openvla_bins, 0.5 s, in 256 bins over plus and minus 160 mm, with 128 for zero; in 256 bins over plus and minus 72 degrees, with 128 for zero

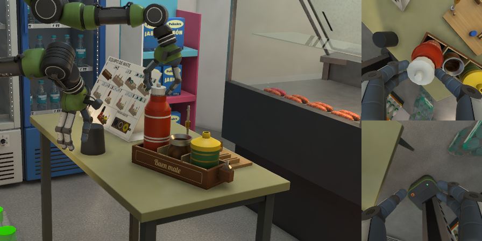R -280 54 1476, -4 96 28, -43 23 -87, 56, tips 0 -37 146, 12 36 147, -12 35 147. L -71 -107 1811, -26 91 32, 92 33 -19, 46, tips 0 32 146, 12 -31 146, -12 -31 146. Base. Camera 666, 5 -96 -28

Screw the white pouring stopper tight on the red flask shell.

128 128 128 128 128 128 112 128 128 128 128 128 128 128 128 128 127 128 128 126 167 139 53 128 105 119 128 147 122 128 147 122 128 128 128
